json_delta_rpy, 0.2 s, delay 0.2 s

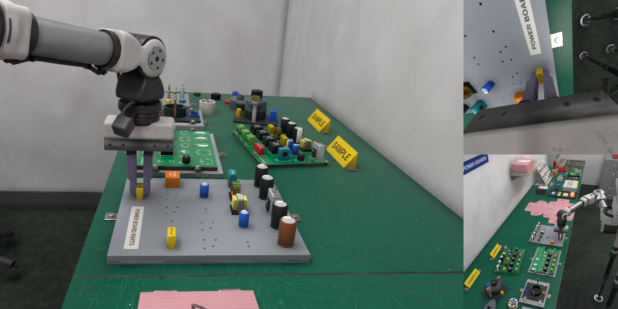R 570 -103 19, 0 0 -100, -100 0 0, 12. Base. Camera 620 -818 342, 14 93 -34, 99 -12 7

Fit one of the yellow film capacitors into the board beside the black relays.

{"arm": {"position": {"x": 0.5, "y": 0.9, "z": 7.8}, "grip": 0.00}}
